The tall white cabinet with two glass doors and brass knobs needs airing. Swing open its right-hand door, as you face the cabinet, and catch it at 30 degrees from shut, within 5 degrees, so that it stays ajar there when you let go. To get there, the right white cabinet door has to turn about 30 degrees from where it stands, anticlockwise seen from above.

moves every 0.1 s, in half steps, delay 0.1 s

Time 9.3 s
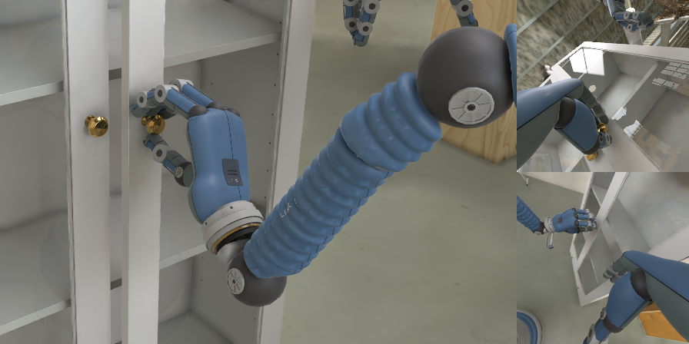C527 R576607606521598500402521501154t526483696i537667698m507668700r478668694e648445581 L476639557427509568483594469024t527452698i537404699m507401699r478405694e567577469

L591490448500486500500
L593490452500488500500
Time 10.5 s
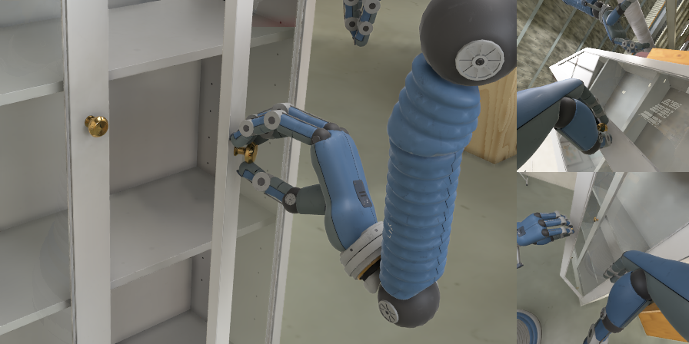C527 R576607606521598500402521501154t526483696i537667698m507668700r478668694e647445581 L512639539414510550491594466023t527452698i537404699m507402699r478405694e564562462

hold
hold
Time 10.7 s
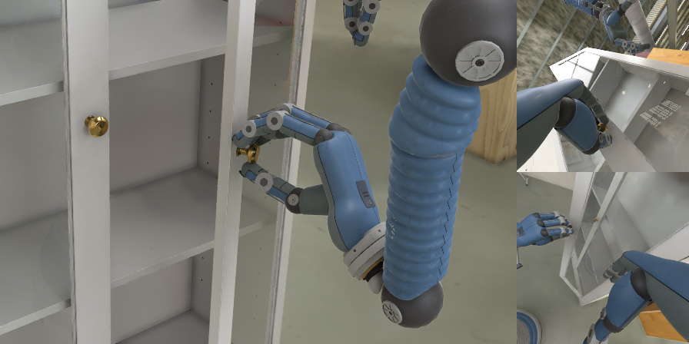C527 R576607606521598500402521501154t526483696i537667698m507668700r478668694e647445581 L512639539414510549491594466023t527452698i537404699m507402699r478405694e564562462

L504492498501502503500
hold
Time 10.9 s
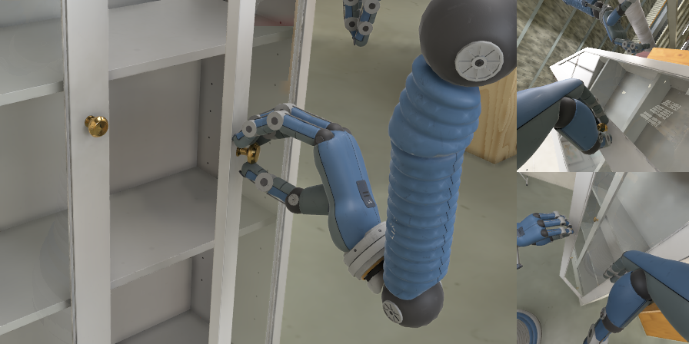C527 R576607606521598500402521501154t526483696i537667698m507668700r478668694e647445581 L512639539413510549491594466023t527452698i537404699m507402699r478405694e564562462

Lt501481495i500508498m500504499
Lt500493498i500503499m500501499e500506493
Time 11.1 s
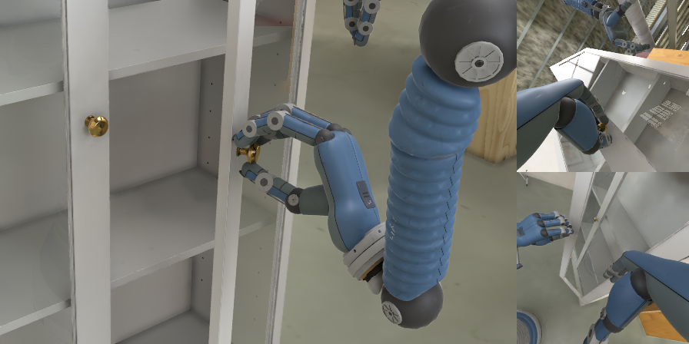C527 R576607606521598500402521501154t526483696i537667698m507668700r478668694e647445581 L512639539414509550491594466023t527452698i537404699m507402699r478405694e564563462

Re484504507 L504492498t500501500i500499500m500499500r500499500e500508481
L505492496t500501500i500498500m500498500r500498500e499510471
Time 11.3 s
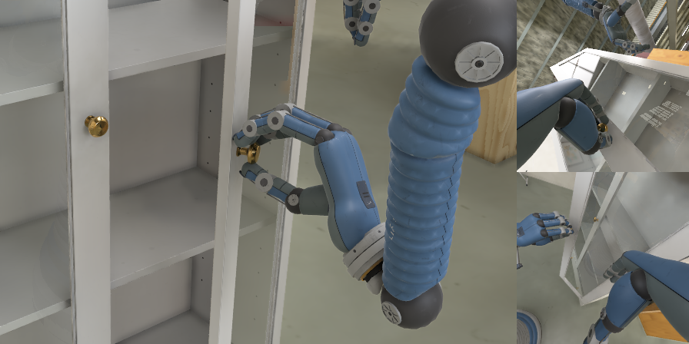C527 R576607606521598500402521501154t526483696i537667698m507668700r478668694e648445581 L512639539414509550490594466025t528454698i537404699m507402699r478405694e564563462

Lt500501499i500496500m500496500r500496500e499514467
L506498494t500501499i500495500m500495500r500495500
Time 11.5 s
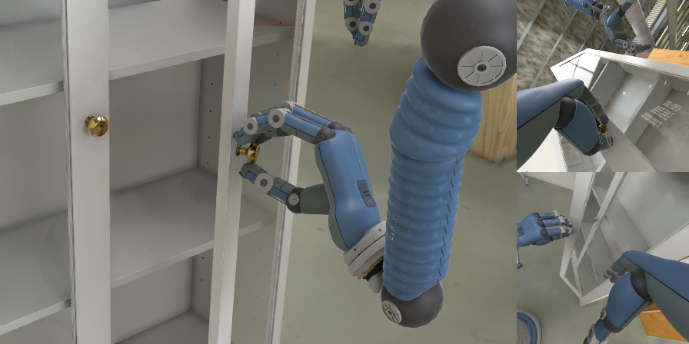C527 R576607606521598500402521501154t526483696i537667698m507668700r478668694e648445582 L512638539414509550490594466030t528457699i537403699m507401699r478404694e564563460

Lt499507499i500487500m500488500r500484500e500514469
L508498495t498517500i500480501m500484501r500485500e501514472
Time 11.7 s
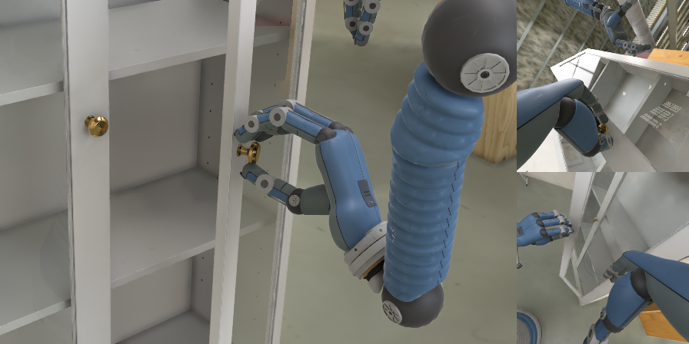C527 R576607606521598500402521501154t526483696i537667698m507668700r478668694e648445582 L513638539414509550490594466034t528458698i537399699m507397699r478400694e564563458

L508498495t498517500i500482501m500483501r500487500e501514468
L511496493t499509500i500489500r500487500e501512468
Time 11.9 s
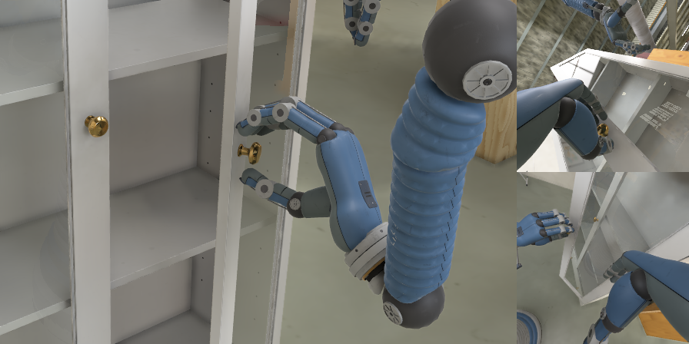C527 R576607606521598500402521501154t526483696i537667698m507668700r478668694e648445582 L513639539414509550490594466057t527468698i537386700m507386699r478388694e564564456

L515496491498500499500t500501500e501508463
L527494483497500493500e501496449
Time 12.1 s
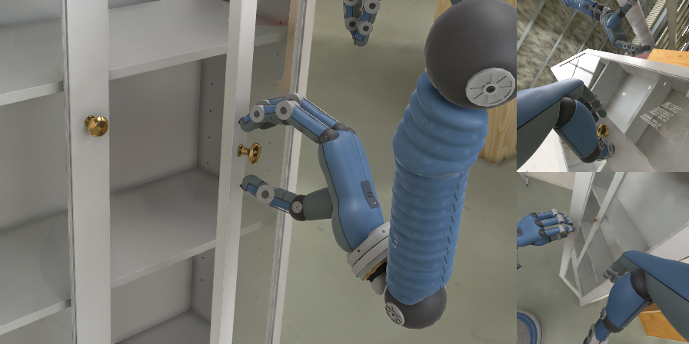C527 R576607606521598500402521501154t526483696i537667698m507668700r478668694e647445582 L514639538414509549490594466069t526474698i537379700m507379700r478381694e564565453

L537490478494502487500e501484433
L547486470489502479500e502460417
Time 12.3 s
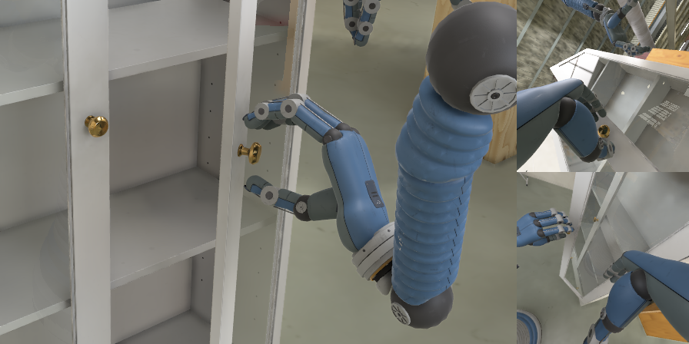C527 R576607606521598500402521501154t526483696i537667698m507668700r478668694e647445582 L515639537413511549492593465068t526473698i537379699m507378700r478377694e564565450

L552482469485502474500e504444418
L558482467484502472500e504432437
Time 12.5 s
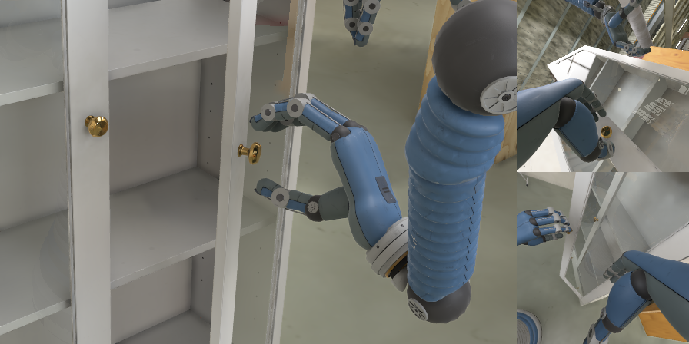C527 R576607606521598500402521501154t526483696i537667698m507668700r478668694e647445582 L519638535414518548498592462068t526473698i537379699m507378700r478377694e564562444

L557482469487502476500
L548486475490502482500
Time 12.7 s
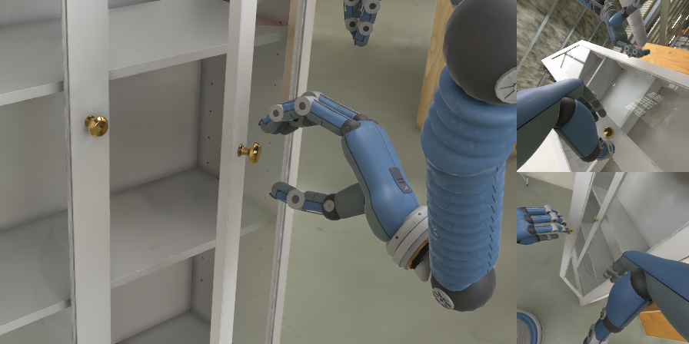C527 R576607606521598500402521501154t526483696i537667698m507668700r478668694e648445582 L524637532416527547505590457068t526473698i537379699m507378700r478377694e564557437

L535492481495502490500
R503498499 L521494489
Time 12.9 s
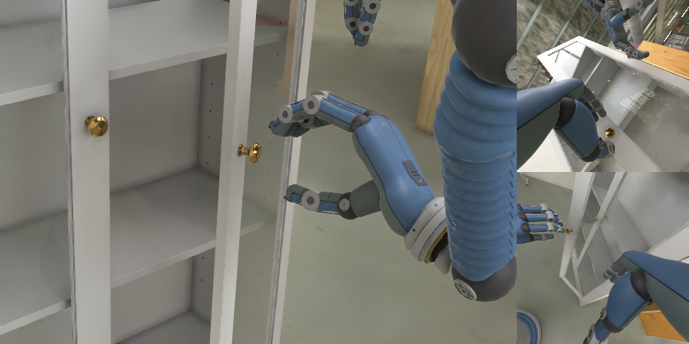C527 R576607606521598500402521501154t526483696i537667698m507668700r478668694e647445582 L528637530418533546510589455068t526473698i537379699m507378700r478377694e564551435

hold
hold
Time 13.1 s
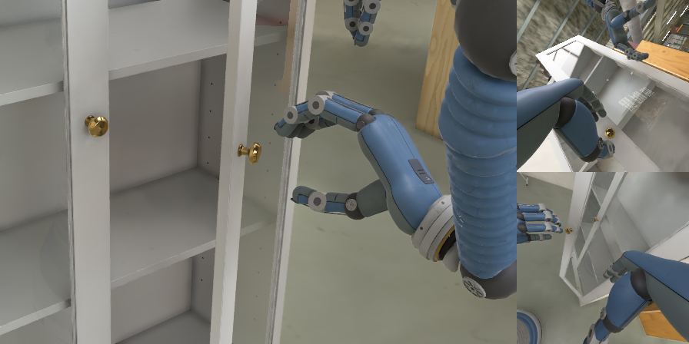C527 R576607606521598500402521501154t526483696i537667698m507668700r478668694e647445582 L529637529418534546511588454068t526473698i537379699m507378700r478377694e565550434

hold
hold
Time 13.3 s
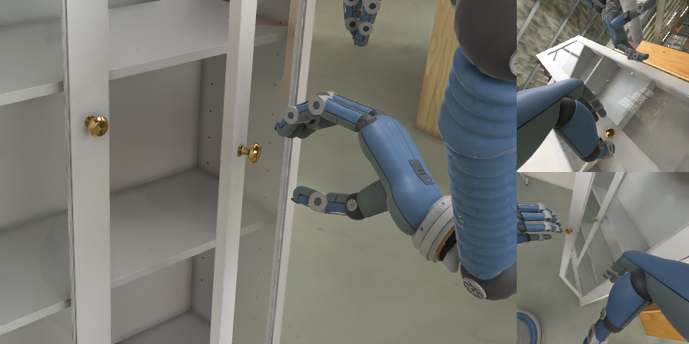C527 R576607606521598500402521501154t526483696i537667698m507668700r478668694e647445582 L529637529418534547511588454068t526473698i537379699m507378700r478377694e565549434

hold
L501500498
L500502500
hold
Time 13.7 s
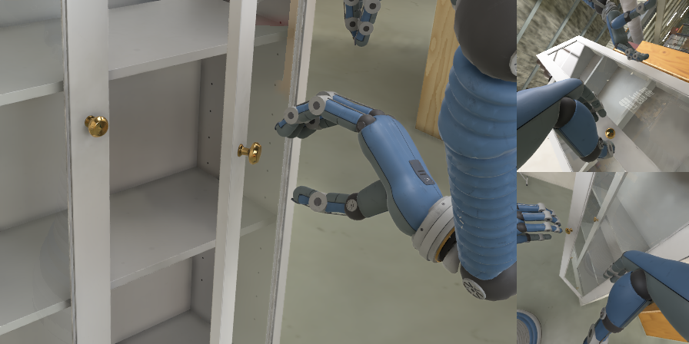C527 R576607606521598500402521501154t526483696i537667698m507668700r478668694e648445582 L529637529418534547511588454068t526473698i537379699m507378700r478377694e565550434

hold
hold
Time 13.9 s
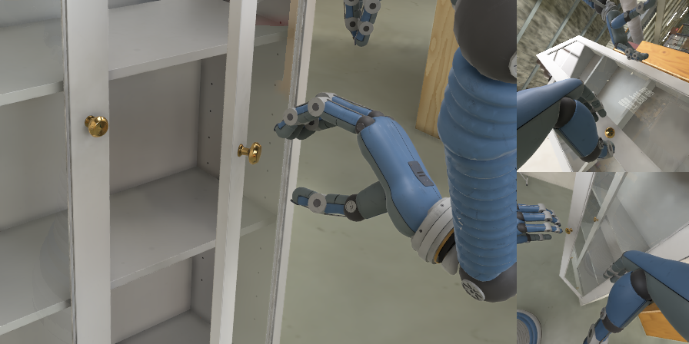C527 R576607606521598500402521501154t526483696i537667698m507668700r478668694e648445582 L529637529418534547511588454068t526473698i537379699m507378700r478377694e565550434

hold
hold
